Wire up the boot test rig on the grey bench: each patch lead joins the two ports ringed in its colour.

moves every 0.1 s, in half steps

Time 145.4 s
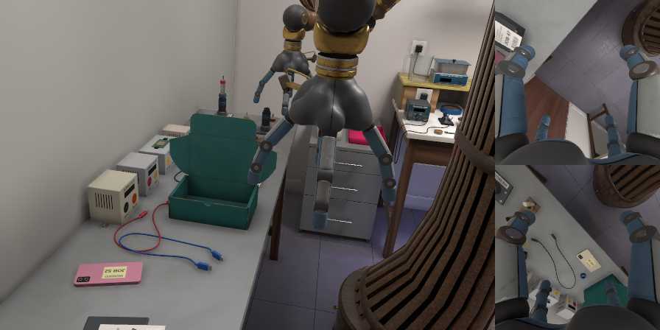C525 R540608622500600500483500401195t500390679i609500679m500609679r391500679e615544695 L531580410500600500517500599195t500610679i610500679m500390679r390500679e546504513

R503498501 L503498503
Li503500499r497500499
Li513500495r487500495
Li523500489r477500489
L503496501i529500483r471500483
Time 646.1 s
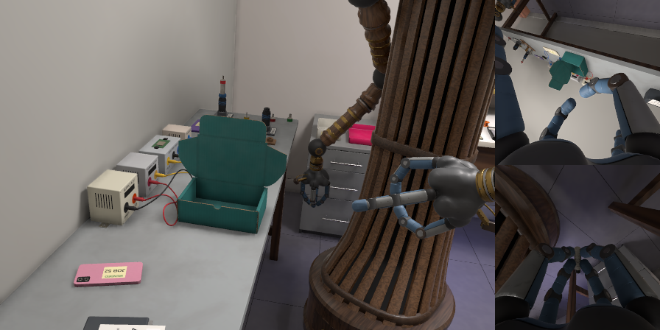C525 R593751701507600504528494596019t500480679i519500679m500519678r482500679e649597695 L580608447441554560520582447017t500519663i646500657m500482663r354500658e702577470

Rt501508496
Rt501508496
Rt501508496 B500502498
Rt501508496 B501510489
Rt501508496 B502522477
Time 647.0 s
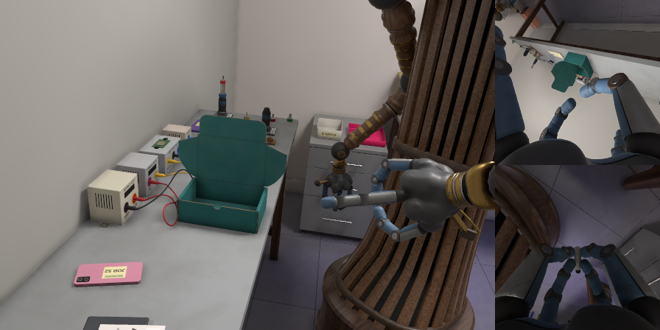C525 R622751693508600503543494590019t500480679i519500679m500519678r482500679e672597680 L567608444452554569511582444017t500519663i646500657m500482663r354500658e693577449

Rt501508496 B508557439
Rt501508496 B508556440
Rt501508496i485496492 B507553443
Rt501508496 B506548449
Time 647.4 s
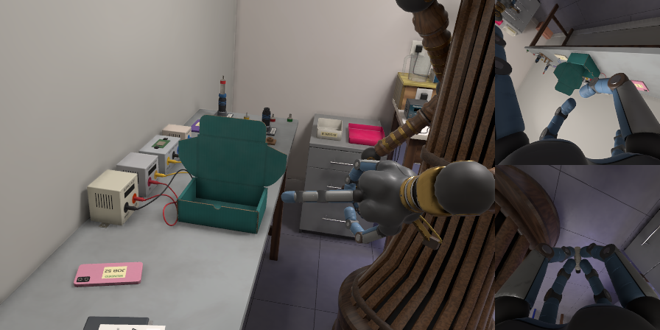C525 R651751678508600501559494581019t500480679i519500678m500519678r482500679e699597656 L553608443465553577500582443017t500519663i646500657m500482663r354500658e677577426

Rt501508496 B505540457
Rt501508496 B503530468
Rt501508496 B502519479
Rt501508496
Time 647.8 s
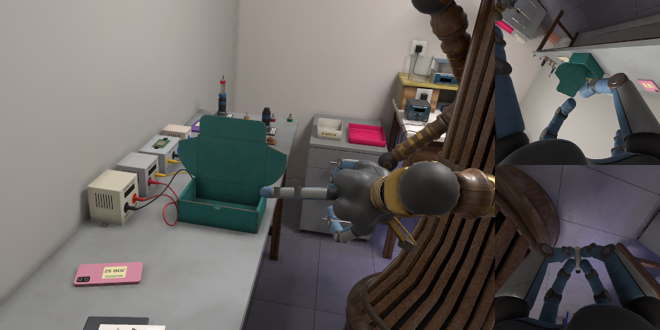C525 R664751669508600501566494575019t500480679i519500679m500519678r482500679e712597641 L545608444472553580495582443017t500519663i646500657m500482663r354500658e666577413

Rt501508496r512503494
Rt501508496
Rt501508496
Rt501508496
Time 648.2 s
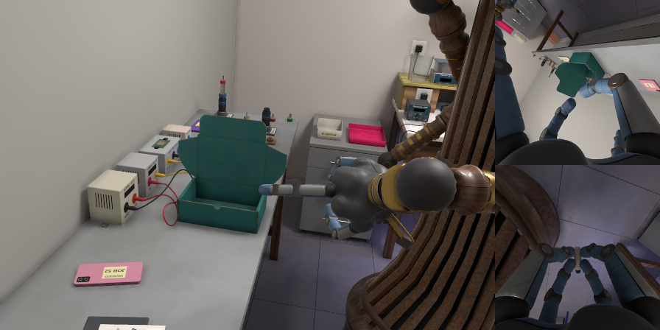C525 R664751670508600500565494575019t500480679i519500679m500519678r482500679e712597641 L545607445472554579496582443017t500519663i646500657m500482663r354500658e666577414

Rt501508496
Rt501508496
Rt501508496
Rt501508496
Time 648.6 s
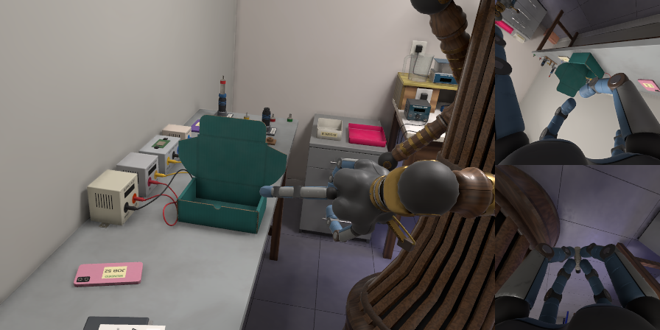C525 R664751669508600501565494575019t500480679i519500679m500519678r482500679e712597640 L545608444472554580496582443017t500519663i646500657m500482663r354500658e666577413

Rt501508496
R499500503t501508496
R488494507502496506500t501508496
R475486513504492514500t501508496
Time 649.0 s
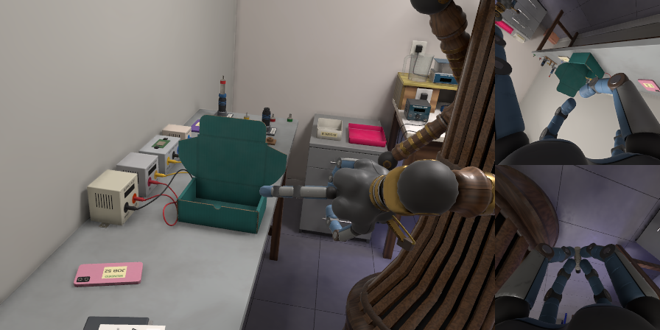C525 R662750670505600502564495577019t500480679i519500679m500519678r482500679e713597641 L545608444472554580496582443017t500519663i646500657m500482663r354500658e666577413

R459476517505490522500t501508496
R444468517508488529500t501508496
R433462511507486532500t501508496e524474512
R427458502503486533500t501508496e521472524
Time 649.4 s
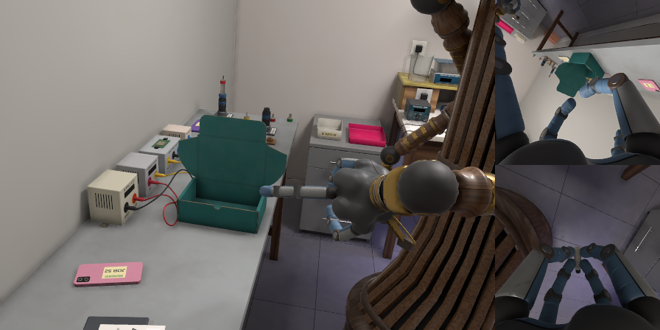C525 R648742673484599506556504582019t500480679i519500679m500519678r482500679e717592642 L546608444472554580496582443017t500519663i646500657m500482663r354500658e666577413

R425456497501488534500t501508496e517472530
R424454490499490533500t501508496e513474531
R423452482496490532500t501508496e508476536
R424450478496490532500t501508496e504476542
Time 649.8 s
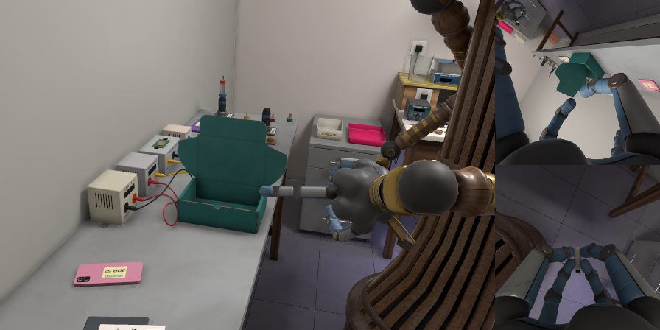C525 R630732670461592503547517587019t500480679i519500679m500519678r482500679e720587648 L545608444472554580496582443017t500519663i646500657m500482663r354500658e666577413

R422448474496492532500t501508496e499478546
R423448471495494530500t501508496
R427448470493494531500t501508496
R428446467493494529500t501508496
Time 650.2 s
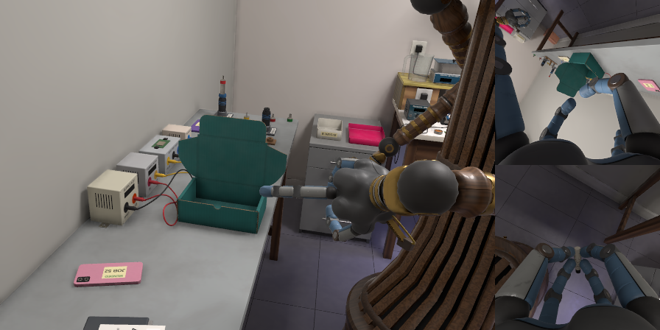C525 R613720664441581498538529588019t500480679i519500679m500519678r482500679e720583656 L545608444472554580496582443017t500519663i646500657m500482663r354500658e666577413

R432446466493494529500t501508496
R433444465493496529500t501508496
R436440466493496529500t501508496
R439438467493496529500t501508496
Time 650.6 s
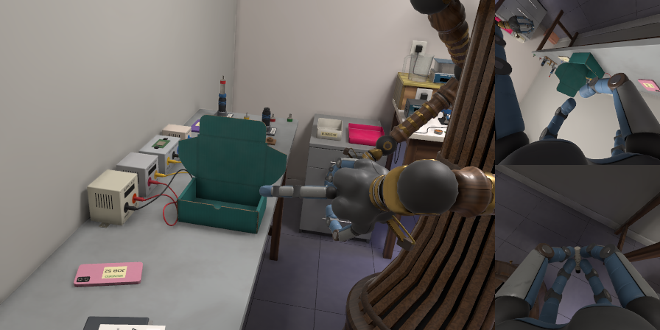C525 R597706656426567492528541587019t500480679i519500679m500519678r482500679e717580665 L545608444472554580496582443017t500519663i646500657m500482663r354500658e666577413

R441436468493496529500t501508496
R444434469493498529500t501508496
R446430468491498530500t501508496
R449428471491498530500t501508496
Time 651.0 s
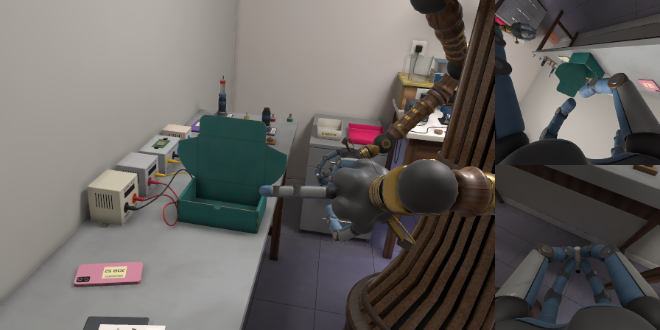C525 R584690648414549488516551585019t500480679i519500679m500519678r482500679e713579672 L545608444472554580496582443017t500519663i646500657m500482663r354500658e666577413

R452424474493500531500t501508496e490502508
R455418475492504532500t501508496r513503493
R458416478491504530500t501508496
R463414483491506530500t501508496
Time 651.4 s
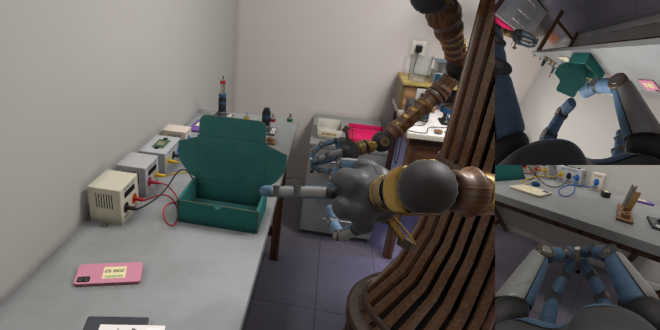C525 R574671643405528488506558581019t500480679i519500679m500519678r482500679e712579673 L545608444472554580496582443017t500519663i646500657m500482663r354500658e666577413

R465414489488508529500t501508496
R466414492487510527500t501508496
R468412502487514521500t501508496i485495492
R471416519486516514500t501508496
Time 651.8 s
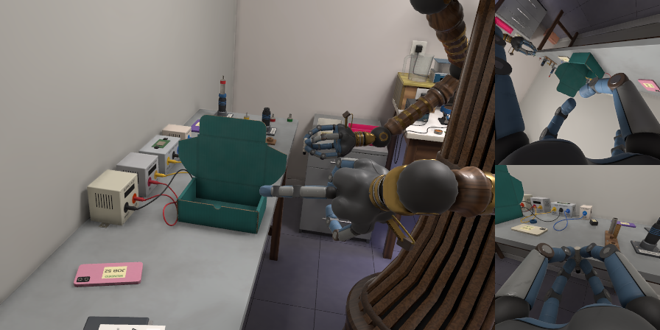C525 R566651643401510495503566575019t500480679i519500679m500519678r482500679e714580669 L545608444472554580496582443017t500519663i646500657m500482663r354500658e666577413

R471424540488516507500t501508496
R470434562491516504500t501508496
R474446578495514498500t501508496
R480458582497512493500t501508495
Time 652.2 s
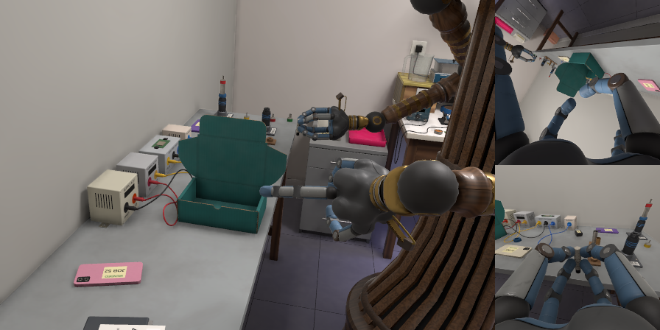C525 R560638657401510505511570570019t500480679i519500679m500519678r482500679e719579663 L545608444472554580496582443017t500519663i646500657m500482663r354500658e666577413

R491472567499508492500t501508495
R498484548501502491500t501508496
R501494528t501508496i485496492
R502500510499502498500t501508496
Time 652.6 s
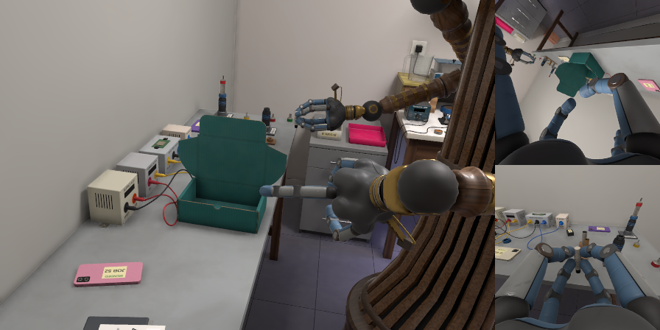C525 R559635666401516507516570570019t500480678i519500679m500519678r482500679e721577662 L545607444472554580496582443017t500519663i646500657m500482663r354500658e666577413

Rt501509496
Rt501509496
Rt501508496
Rt502508495e496496512
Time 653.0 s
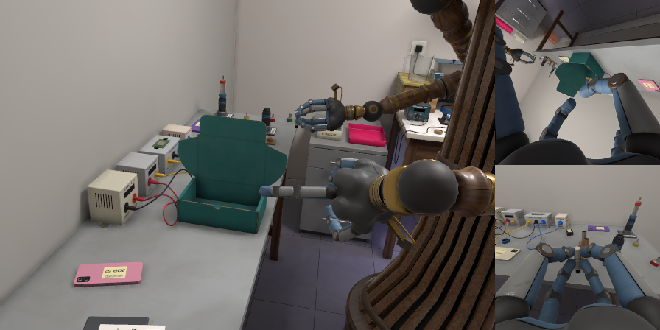C525 R559635666402516508517570570019t500480679i519500679m500519678r482500679e722578660 L545608444472554580496582443017t500519663i646500657m500482663r354500658e666577413

Rt502508495e492488527
R501500502t502508496e490486532
Rt502508496e489486535
Rt502508496e487484538
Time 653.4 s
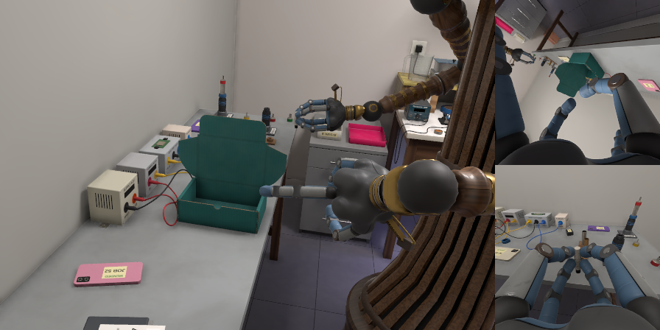C525 R559635666402516508517570570019t500480678i519500679m500519678r482500679e720575668 L545608444472554580496582443017t500519663i646500657m500482663r354500658e666577413

R494502502500502500500t502508496
R486506504500508500500t502508496e497532467
R474510504499516503500t502508496e499566418
R461512505499522503500t502508496e489592379
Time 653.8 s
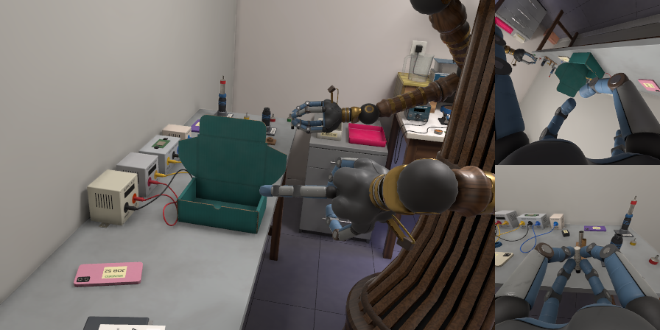C525 R554637667402515516522570568019t500480678i519500679m500519678r482500679e718581662 L545607444472554579496582443017t500519663i646500657m500482663r354500658e666577413

R452514509499524503500t502508496e472596371
R449516508499526503500t502508496e457588381
R449516508499526503500t502508496e447578399
R452518509499526503500t502508496
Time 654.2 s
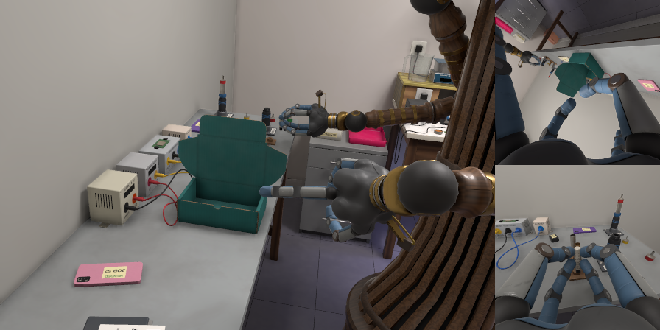C525 R543640669407513534533571562019t500480678i519500679m500519678r482500679e709600637 L545608444472554580496582443017t500519663i646500657m500482663r354500658e666577413

R456520509499526503500t502508496
R464522506498526501500t502508496e443540472
R472520505500526500500t502508496e448532485
R480522504500524500500t502508496
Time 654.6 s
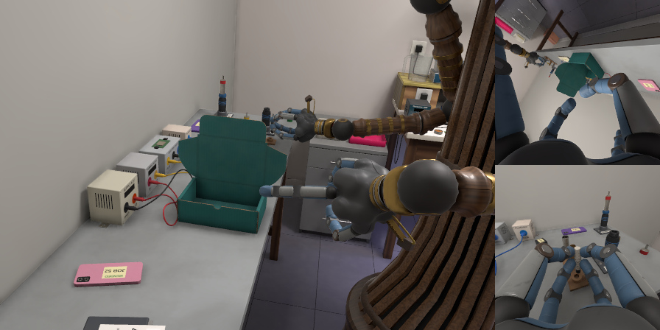C525 R535645671415511552543572555019t500480678i519500679m500519678r482500679e697610630 L545608444472554580496582443017t500519663i646500657m500482663r354500658e666577413

R486520504500520500500t502508496
R491512504500514500500t502508496
R497508503500510500500t502508496
R499504503t502508496
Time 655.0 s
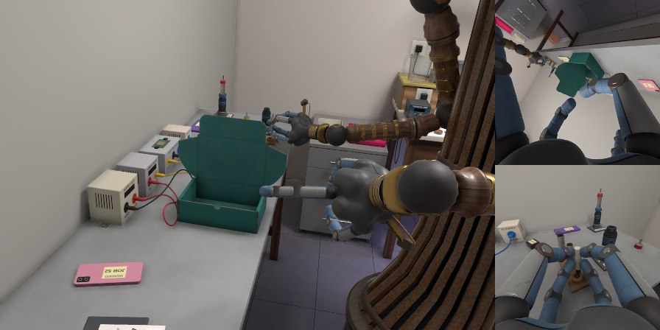C525 R534647672421511560548572550019t500480678i519500679m500519678r482500679e691614626 L545608444472554580496582443017t500519663i646500657m500482663r354500658e666577413

Rt502508496
Rt502508496
Rt502508496
Rt502508496
Rt502508496
Rt502508496
Rt502508496
R502500504t502508496
Rt502508496
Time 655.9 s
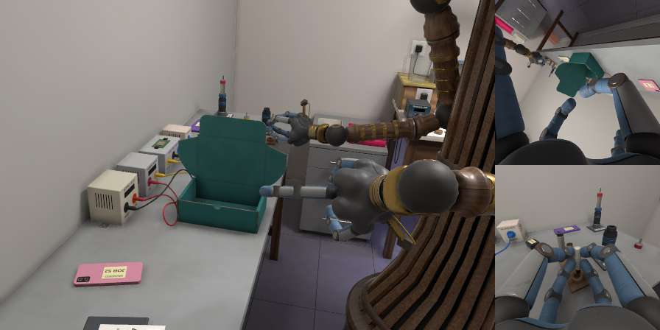C525 R534647672421511560548572550019t500480678i519500679m500519678r482500679e690614626 L545608444472554580496582443017t500519663i646500657m500482663r354500658e666577413

Rt502508496
Rt502508496
Rt502508496
Rt502508496
R502504499t502508496
R503506497t502508496
R503508497t502508496
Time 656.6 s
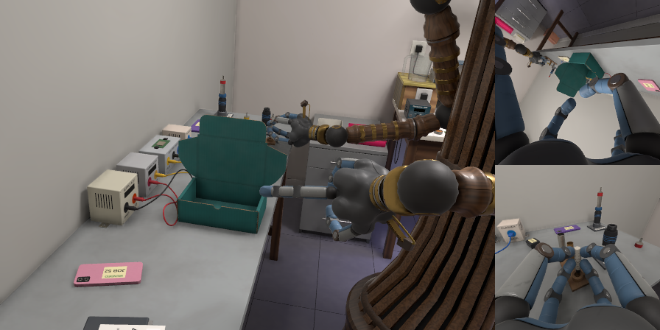C525 R534648671421511560548572550019t500480678i519500679m500519678r482500679e690614626 L545608444472554580496582443017t500519663i646500657m500482663r354500658e666577413

R503508497t502508496
Rt502508496
R501502502t502508496
Rt502508496
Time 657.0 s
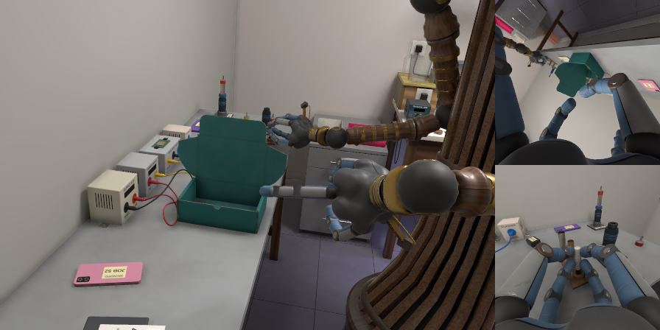C525 R534650670421511560548572550019t500480678i519500679m500519678r482500679e690614626 L545608444472554580496582443017t500519663i646500657m500482663r354500658e666577413

Rt502508496
Rt502508496
Rt502508496
Rt502508496
R503502501t502508496
R501504502t502508496
R501506502t502508496
R501508502t502508496
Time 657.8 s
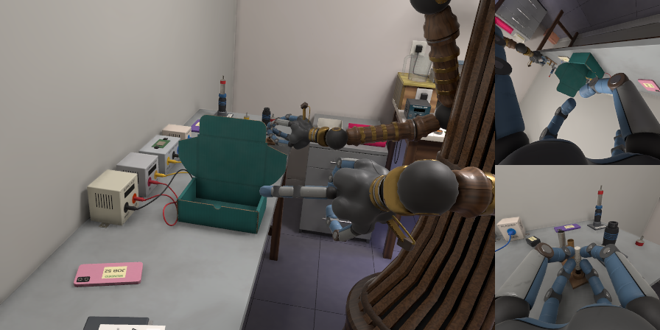C525 R534650670421511560548572550019t500480678i519500679m500519678r482500679e690614626 L545608444472554580496582443017t500519663i646500657m500482663r354500658e666577413

R501510502t502508496
R501508502t502508496
R501506502t502508496
R501506502t502508496
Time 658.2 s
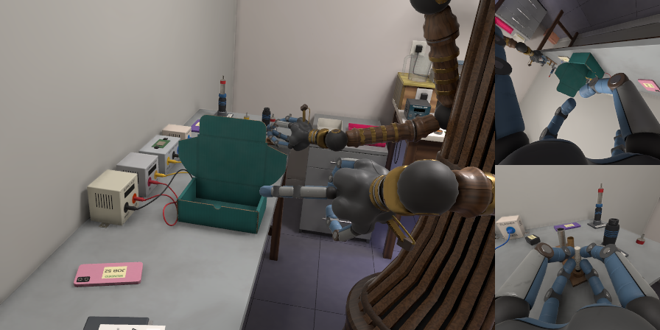C525 R534652670421511560548572550019t500480678i519500679m500519678r482500679e690614626 L545608444472554580496582443017t500519663i646500657m500482663r354500658e666577413

R501506502t502508496
Rt502508496
Rt502508496
Rt502508496
Rt502508496
Rt502508496
Rt501507497i488497494m498491496r510502495
R501502502t501503499i495499498m499497499r504501498
Rt500499500i501500500m500501500r499500500
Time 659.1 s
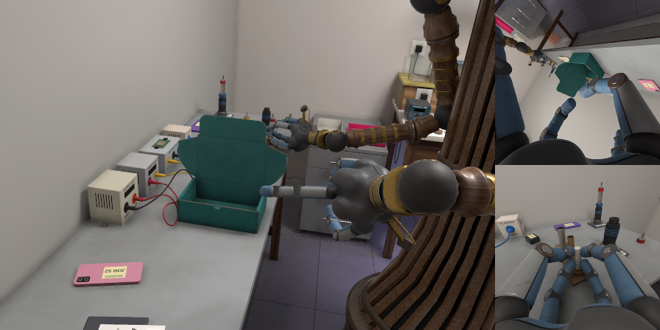C525 R534653670421511560548572550020t500480679i520500679m500520679r482500679e689614626 L545608444472554580496582443017t500519663i646500657m500482663r354500658e666577413

R501502502
Rt500498499i501500499m500502499r498500499
Rt500498500i502500500m499502500r497501500
R502498504t500495500i505499500m499506500r493501500
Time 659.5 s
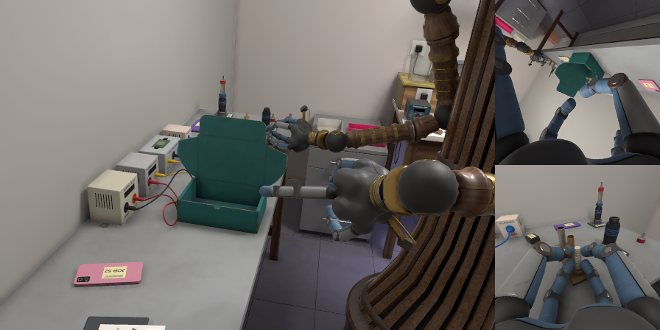C525 R534653670421511560548572550024t500478678i522501679m501521678r480499678e689614626 L545608444472554580496582443017t500519663i646500657m500482663r354500658e666577413

Rt500493500i507499499m499506500r492501500
Rt500496500i505500500m500505501
Ri503500500
hold
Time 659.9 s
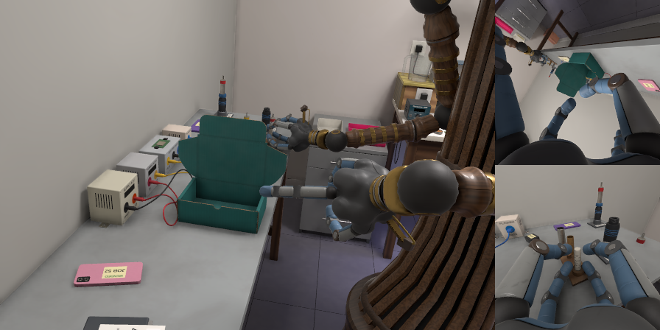C525 R534653670421511560548572550036t500472679i528500679m500528679r473500678e689614626 L545608444472554580496582443017t500519663i646500657m500482663r354500658e666577413

R503500501t500497500i503500500m500503500r497500500
R504500498t500492500i508500500m500508499r491500500
R509498496t500487500i513500500m500514499r486500500
R518492490t500486500i515500500m500515500r485500500
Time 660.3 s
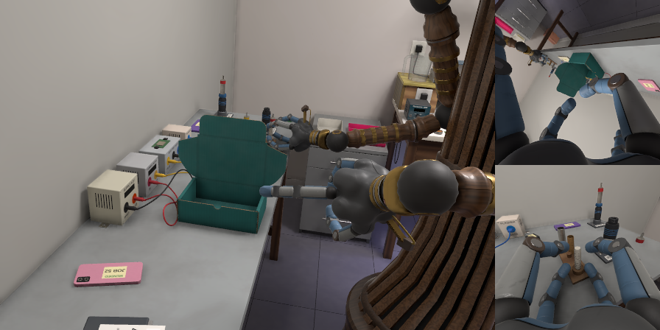C525 R535652669421511560548572550054t500462679i537500678m501536678r463500678e690614626 L545608444472554580496582443017t500519663i646500657m500482663r354500658e666577413

R525488483m499512501
R536480476500496500500m499508501
R544470475500488500500m500503500e551468535
R552462489500480500500e568450560
